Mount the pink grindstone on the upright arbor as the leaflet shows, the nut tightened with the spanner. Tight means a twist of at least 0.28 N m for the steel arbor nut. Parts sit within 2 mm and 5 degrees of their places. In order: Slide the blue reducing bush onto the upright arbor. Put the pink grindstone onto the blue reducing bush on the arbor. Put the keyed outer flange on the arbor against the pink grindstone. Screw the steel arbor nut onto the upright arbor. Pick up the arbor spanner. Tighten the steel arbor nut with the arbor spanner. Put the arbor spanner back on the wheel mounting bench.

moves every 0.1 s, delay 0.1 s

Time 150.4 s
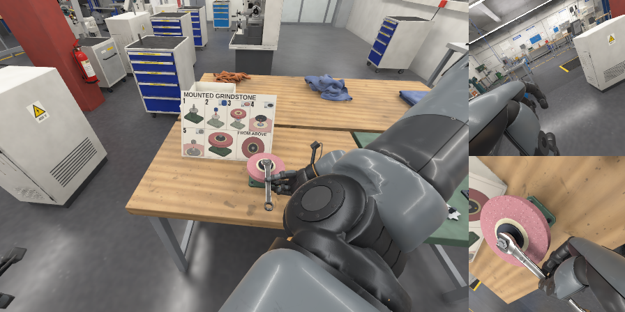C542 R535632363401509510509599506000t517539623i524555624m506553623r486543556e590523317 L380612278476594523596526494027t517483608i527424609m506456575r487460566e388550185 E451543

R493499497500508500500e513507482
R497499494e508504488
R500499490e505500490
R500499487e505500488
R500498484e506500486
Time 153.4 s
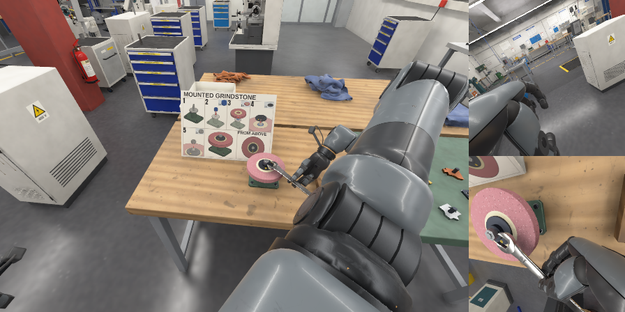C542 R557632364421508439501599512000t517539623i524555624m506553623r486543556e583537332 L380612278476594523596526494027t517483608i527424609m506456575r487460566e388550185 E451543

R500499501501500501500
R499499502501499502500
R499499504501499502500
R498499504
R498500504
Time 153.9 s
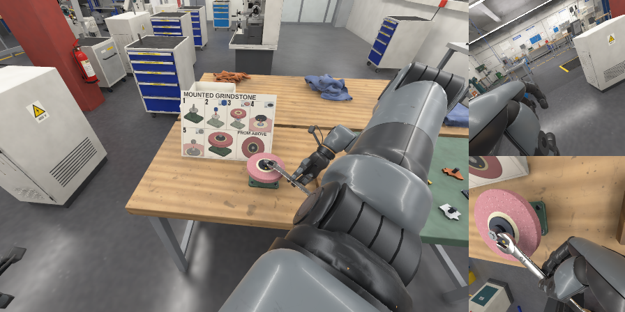C542 R557632365421507438499599513000t517539623i524555624m506553623r486543556e583538333 L380612278476594523596526494027t517483608i527424609m506456575r487460566e388549185 E451543

R499500503500498500500
R501499503500497500500
R502499505500496500500
R503500505500494500500
R502500506500494500500
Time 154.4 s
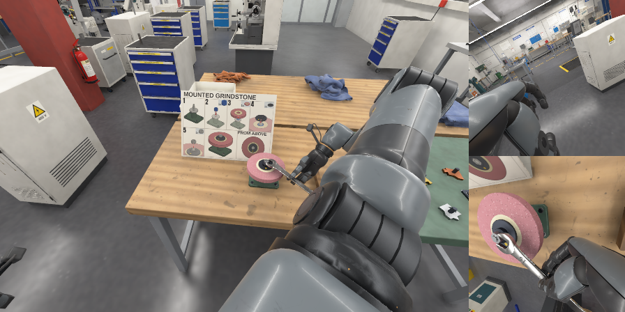C542 R557632368425507434498599513000t517539623i524555624m506553623r486543556e582542334 L380612278476594523596526494027t517483608i527424609m506456575r487460566e388550185 E451543

R501499506500494500500
R500499506500494500500
R498499506500495500500
R496500505500497500500
R495500504500498500500
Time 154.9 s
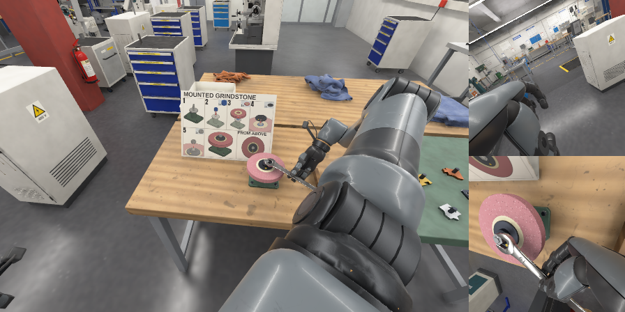C542 R558632370432507427497599512000t517539623i524555624m506553623r486543556e581546336 L380612278476594523596526494027t517483608i527424609m506456575r487460566e388549185 E451543

R496500502
R497499501
hold
hold
hold
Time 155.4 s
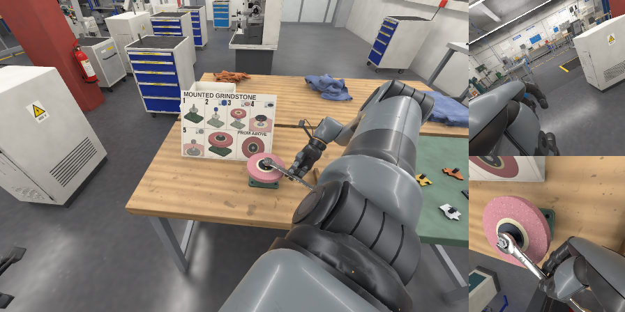C542 R556632372433507426496599512000t517539623i524555624m506553623r486543556e580547336 L380612278476594523596526494027t517483608i527424609m506456575r487460566e388549185 E451543

R500500499
R498500497500503500500
R497499495500506500500
R497499495500507500500
R497499495500507500500
R496499494500507500500
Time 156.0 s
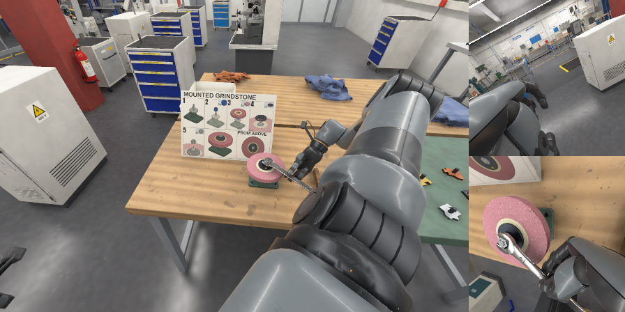C542 R554632370427506432497599512000t517539623i524555624m506553623r486543556e581544335 L380612278476594523596526494027t517483608i527424609m506456575r487460566e388550185 E451543

R496499495500507500500
R496500495500507500500
R496499495500506500500
R495499495500506500500
R495499495500507500500
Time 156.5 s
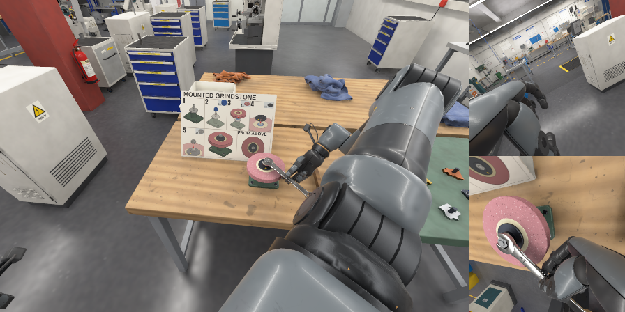C542 R552632368419507441499599513000t517539623i524555624m506553623r486543556e582539333 L380612278476594523596526494027t517483608i527424609m506456575r487460566e388550185 E451543

R495500495501507500500
R495499495501506500500
R495499495500506500500
R495499496500507500500
R494500496500507500500
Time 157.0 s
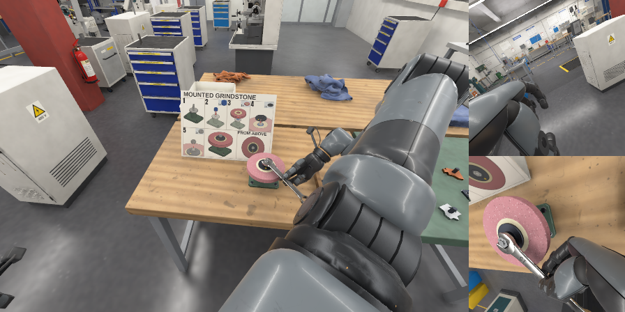C542 R550632366413507452501599513000t517539623i524555624m506553623r486543556e583534331 L380612278476594523596526494027t517483608i527424609m506456575r487460566e388550185 E451543

R494499496500506501500
R494499496500506500500
R494499496500507500500
R493499496500507500500
R493499497500507500500
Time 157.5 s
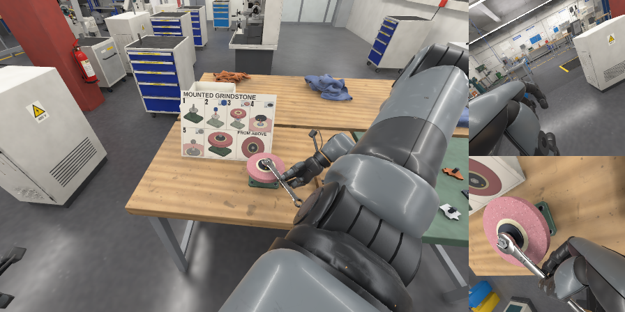C542 R547632365407507463502599513000t517539623i524555624m506553623r486543556e583530329 L380612278476594523596526494027t517483608i527424609m506456575r487460566e388550185 E451543

R493499497500506500500
R493499497500506500500
R492500497500507500500
R491499497500507500500
R492499497500506500500
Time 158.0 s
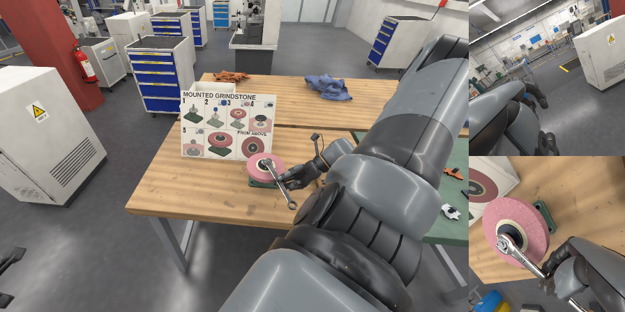C542 R544632364403507476504599512000t517539623i524555624m506553623r486543556e583526327 L380612278476594523596526494027t517483608i527424609m506456575r487460566e387550185 E451543

R493499498500505500500
R494499499500503501500
Re503500497
hold
hold
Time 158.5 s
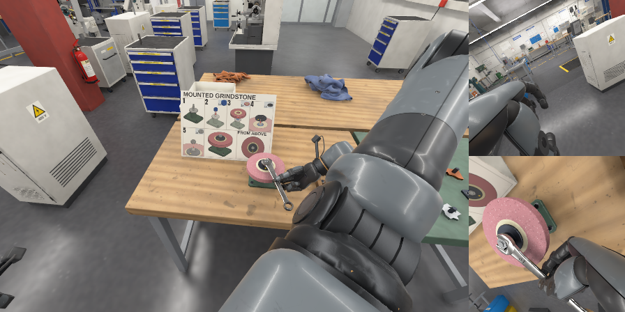C542 R543632364402506481504599512000t517539623i524555624m506553623r486543556e583526326 L380612278476594523596526494027t517483608i527424609m506456575r487460566e387550185 E451543

hold
R495499499500502500500
R493499498500504500500
R492499498501505500500e505498494
R492499498501505500500e506499493
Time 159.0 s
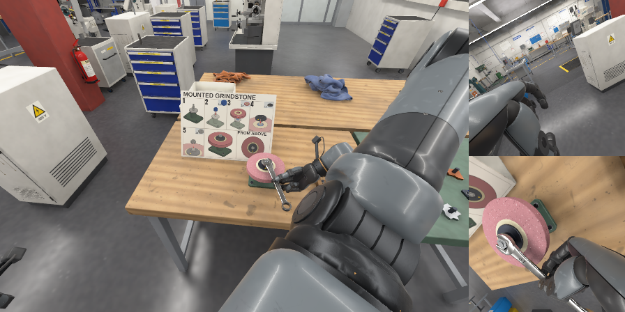C542 R542633363401507486505599512000t517539623i524555624m506553623r486543556e584525324 L380612278476594523596526494027t517483608i527424609m506456575r487460566e387550185 E451543

Re504501496
hold
R496499500500500500500
hold
R496499500500499500500
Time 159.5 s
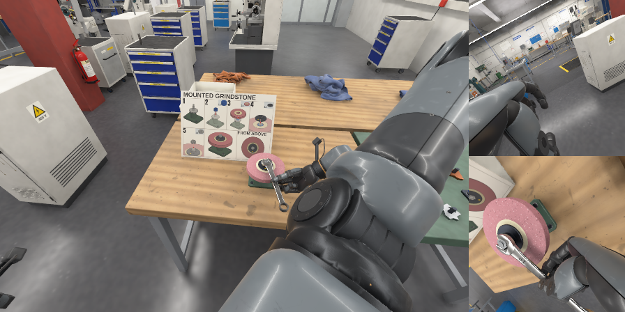C542 R541633363401507489506599512000t517539623i524555624m506553623r486543556e585525323 L380612278476594523596526494027t517483608i527424609m506456575r487460566e387550185 E451543

R500499501500495500500
R502499502500492500500
R502500502500494500500
hold
hold
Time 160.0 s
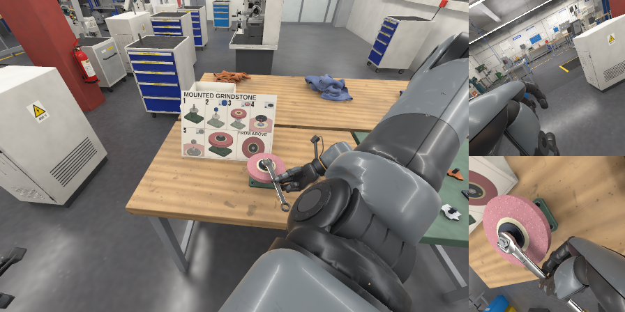C542 R542633363402507481505599512000t517538623i524555624m506553623r486543556e585526325 L380612278476594523596526494027t517483608i527424609m506456575r487460566e388550185 E451543

hold
hold
R501499498
R502499495
R505499491
R506498488e505497492
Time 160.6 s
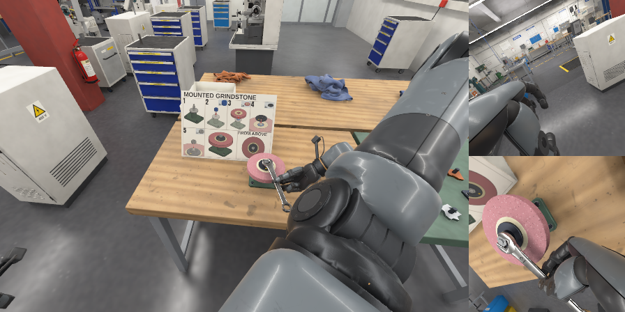C542 R543632362402507481505599512000t517539623i524555624m506553623r486543556e585525324 L380612278476594523596526494027t517483608i527424609m506456575r487460566e388550185 E451543

R507497485e508497488
R505495484501499500500e509497486
R495488488502496498500
R482481494505491496500
R471477499507488495500
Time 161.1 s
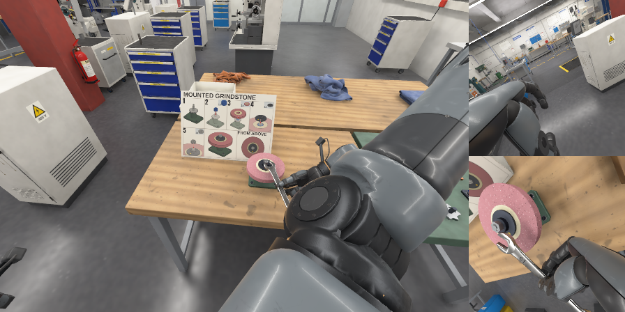C542 R541628355404510475507598516000t517539623i524555624m506553623r486543556e589521316 L380612278476594523596526494027t517483608i527424609m506456575r487460566e387550185 E451543

R464476502508487494500
R462482504508486493500
R462490504508485493500
R461498504508485494500
R460502505508485494500
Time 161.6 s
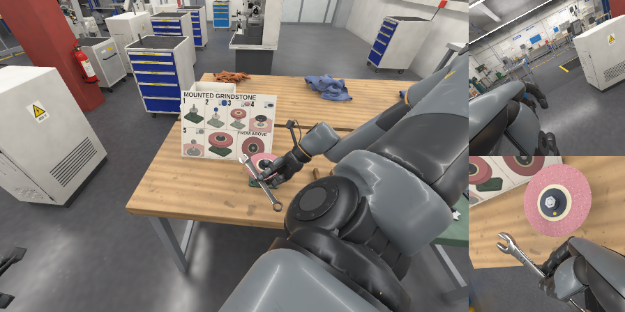C542 R524621356414525456512594531000t517538623i524555624m506553623r486543556e588518315 L380612278476594523596526494027t517483608i527424609m506456575r487460566e388550185 E451543

R459503504509486493500
R459503503509486493500
R459503503509485493500
R460503503508485493500
R460505503508486493500
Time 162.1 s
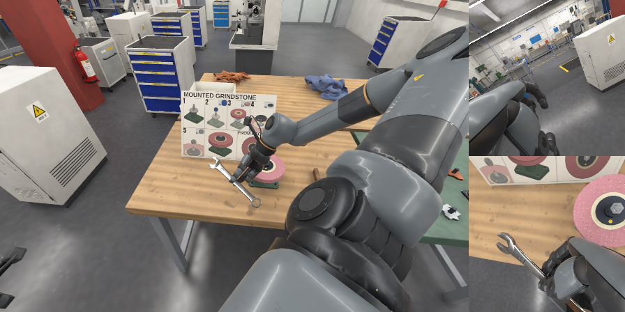C542 R501624358436545438512585550000t517538623i524555624m506553623r486543556e582526328 L380612278476594523596526494027t517483608i527424609m506456575r487460566e388550185 E451543

R460506503509486493500
R460509503509485493500
R460511503509485493500
R460515502509486494500
R459518502509486494500
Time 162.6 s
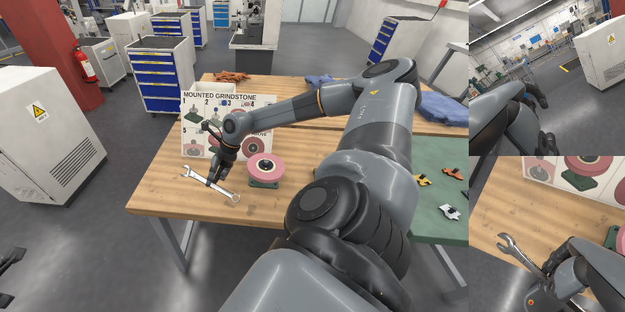C542 R482629360458561433507576564000t517538623i524555624m506553623r486543556e574539340 L380612278476594523596526494027t517483608i527424609m506456575r487460566e388550185 E451543

R460520501508486493500e460525522
R461521501508486493500
R461521501509486493500
R462521501509487493500
R464520500508487494500
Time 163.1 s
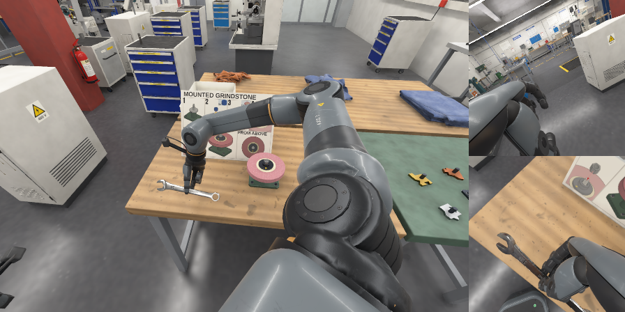C542 R462641361485574435497566575000t517538623i524555624m506553623r486543556e552553351 L380612278476594523596526494027t517483608i527424609m506456575r487460566e388549185 E451543

R469519500507488495500
R480515500505492497500
R490511500503496498500
R497509500t502525489i499483492
R500508499
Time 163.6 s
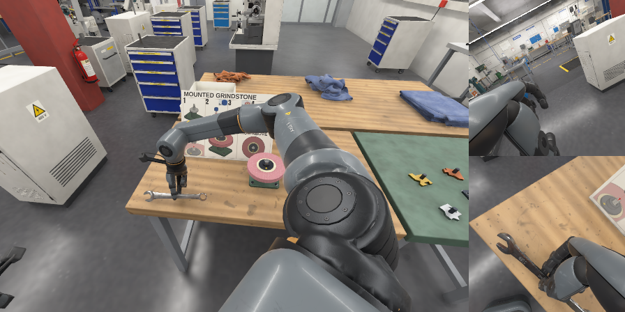C542 R450650362500580441490559580000t517538623i524555624m506553623r486543556e533561353 L380612278476594523596526494027t517483608i527424609m506456575r487460566e388549185 E451543

R501508499
R500507500
R500504500
R500501500
hold
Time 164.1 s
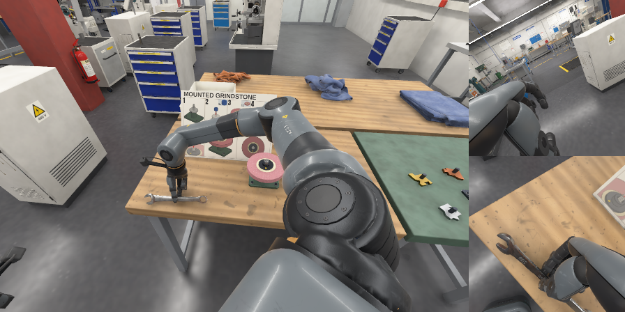C542 R450653362500580441490559580000t517538623i524555624m506553623r486543556e533562353 L380612278476594523596526494027t517483608i527424609m506456575r487460566e388549185 E451543

hold
R500501502
R500503504
R500503504
R500502503t501519492i499487494m500489493
Rt500507498i500496498m500496498
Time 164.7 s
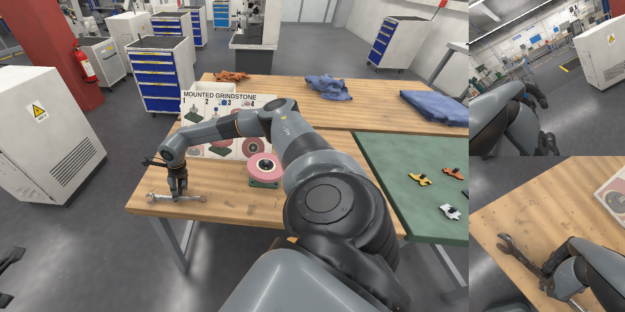C542 R450655363500580441490559580000t517538623i524555624m506553623r486543556e532563352 L380612278476594523596526494027t517483608i527424609m506456575r487460566e388549185 E451543

Rt500499500i500501500m500501500
Rt500499500i500501500m500501500
Rt500498500i500501500m500501500
Rt500498500i500502500m500502500
Rt500494500i501506500m500506500r500499502
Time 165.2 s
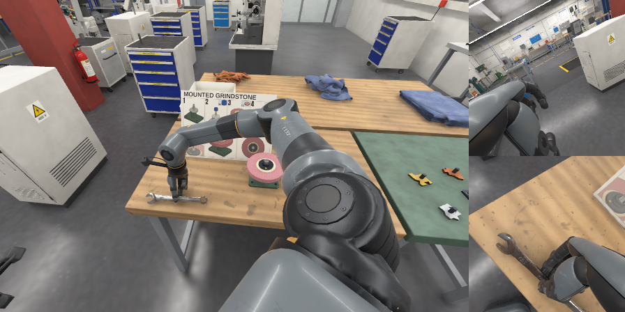C542 R450655364500581441490559580005t517535623i524558625m506556624r486543556e532563353 L380612278476594523596526494027t517483608i527424609m506456575r487460566e388549185 E451543

Rt500492500i501510500m500512500r500499505
Ri501509500m500513501r500499505
Ri500504500m500513501r500499505
Ri500502500m500512502r500499505
Rm500511502r500499504
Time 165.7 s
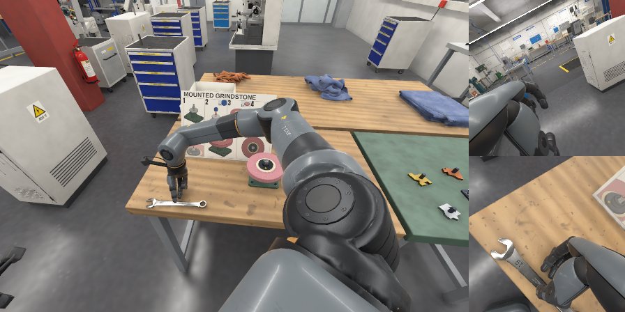C542 R450654364500581441490559580021t517528623i525567624m506564622r487541562e532563353 L380612278476594524596526494027t517483608i527424609m506456575r487460566e388549185 E451543

R501502501500500500500i500499500m500511503r500499503
R501502502i500499500m500511503
R501502502m500510504
R501501503
R501501505
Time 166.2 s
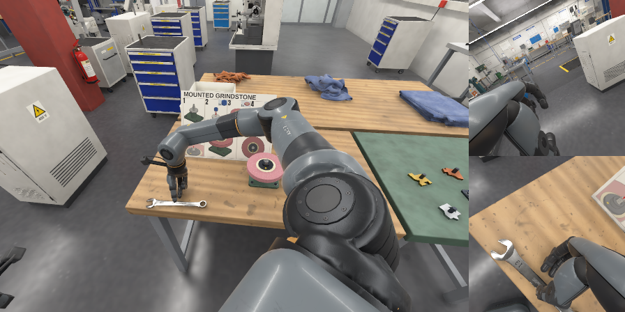C542 R450653364500581441490558581023t517527623i525566624m506568624r487540566e532563353 L380612278476594524596526494027t517483608i527424609m506456575r487460566e388549185 E451543

R501502507
R501503507m500505502
R501502507m500504502
R501501508t500498500i500502500m500506501
R501496508m500505501
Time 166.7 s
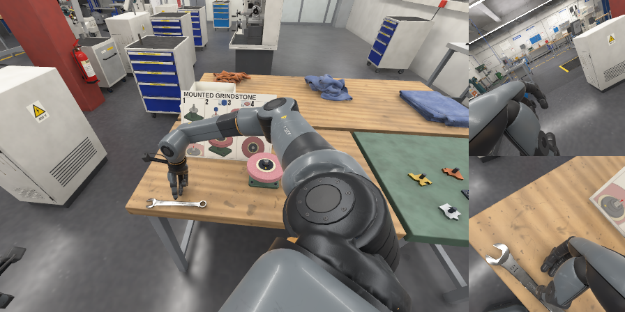C542 R450653368500581441490558581024t517527623i525567624m506570626r487540566e532563353 L380612278476594524596526494027t517483608i527424609m506456575r487460566e388549185 E451543

R500489506
R500481503503502500500m500500499
R500475500507503499500t500497500i500502500m500498498
R501470495512504499500m500497498
R500466492515505498500i500502500
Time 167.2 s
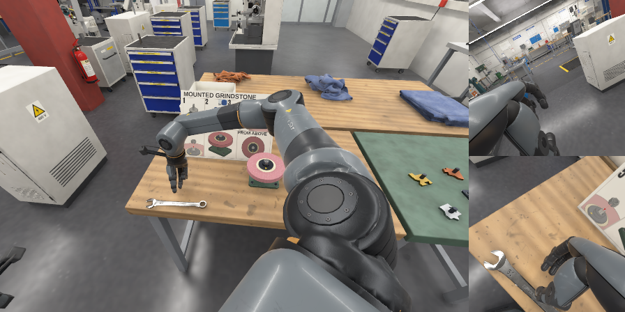C542 R451643368498586450494550586030t516524623i526570624m506572625r487540566e535556353 L380612278476594523596526494027t517483608i527424609m506456575r487460566e388549185 E451543

R500465491516506498500
R500467491515506498500
R500472492513505498500
R500477494510504498500
R500487496506503499500
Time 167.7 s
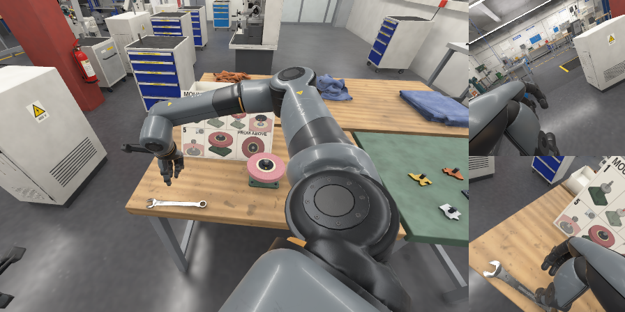C542 R451628366497596472503528596031t516523623i526571624m506571624r487540566e536546354 L380612278476594523596526494027t517483608i527424609m506456575r487460566e388549185 E451543

hold
hold
hold
hold
hold
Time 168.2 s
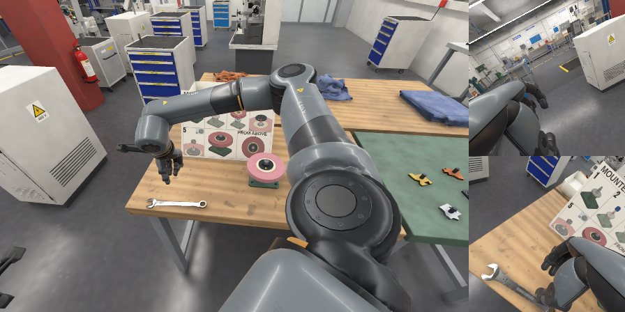C542 R451626365497597475505525597031t516523623i526571624m506571624r487540566e536545353 L380612278476594523596526494027t517483608i527424609m506456575r487460566e388549185 E451543

hold
hold
hold
hold
hold
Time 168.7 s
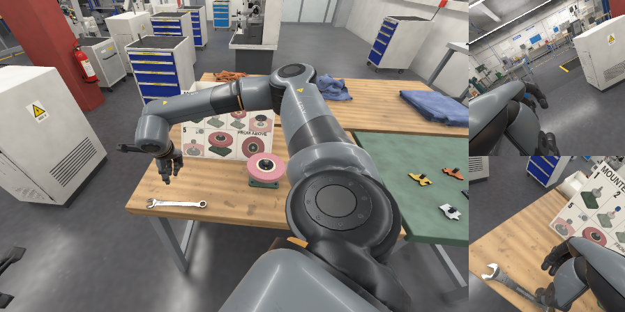C542 R451626365497597475505525597031t516523623i526571624m506571624r487540566e536545353 L380612278476594523596526494027t517483608i527424609m506456575r487460566e388549185 E451543

hold
hold
hold
hold
hold
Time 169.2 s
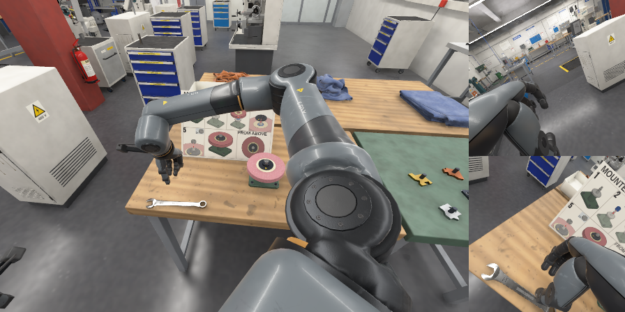C542 R451626365497597475505525597031t516523623i526571624m506571624r487540566e536545353 L380612278476594523596526494027t517483608i527424609m506456575r487460566e388549185 E451543

done
